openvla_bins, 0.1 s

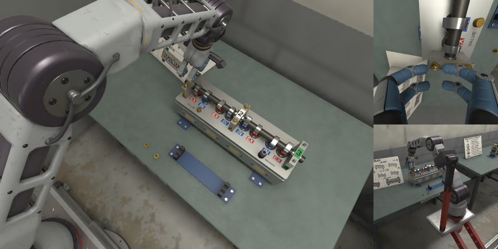R 20 -183 729, -15 31 94, -58 75 -33, 24, tips 18 -21 131, 18 19 130, -18 19 131, -18 -19 130. Base. Camera 1639, -1 -42 -91

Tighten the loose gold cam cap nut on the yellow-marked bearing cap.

127 129 127 127 119 108 46 128 128 128 128 128 128 128 128 128 128 128 128 128 128 128
